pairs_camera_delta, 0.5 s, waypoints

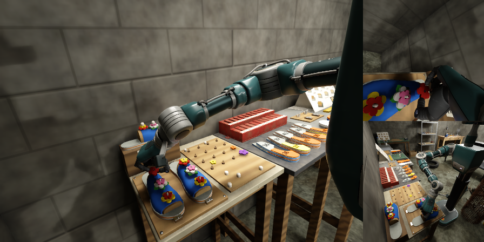R -88 171 559, 16 78 60, -97 2 24, 20, tips 17 23 107, 17 71 107, 6 44 67, -10 41 59, -22 41 54. Base. Camera 419, -10 -94 -32

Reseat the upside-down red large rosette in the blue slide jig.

position x=+1 y=+11 z=+4 rotation rx=+0.0 ry=+0.0 rz=+0.0 grip=-3 thumb thumb_x=+0 thumb_y=+2 thumb_z=+0 index index_x=+0 index_y=-2 index_z=+0 middle middle_x=+0 middle_y=+0 middle_z=-1 ring ring_x=+0 ring_y=+0 ring_z=+0 little little_x=+0 little_y=+0 little_z=+0 | base forward=+0 left=+0 turn_left=+0.0
